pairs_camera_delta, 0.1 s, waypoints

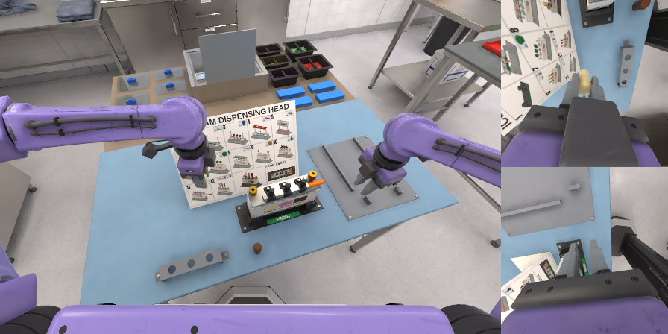R 320 54 594, 0 58 82, 29 78 -55, 23. L -129 31 561, -1 57 82, -5 82 -57, 23. Base. Head 0 55. Camera 694, 0 -57 -82

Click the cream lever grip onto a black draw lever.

R: position x=+0 y=+0 z=+1 rotation rx=-0.2 ry=-0.1 rz=-0.5 | L: position x=+87 y=-12 z=-31 rotation rx=-0.1 ry=-5.2 rz=-8.3 grip=-23 | base forward=+0 left=+0 turn_left=+0.0 | head pan=+0.0 tilt=-0.2
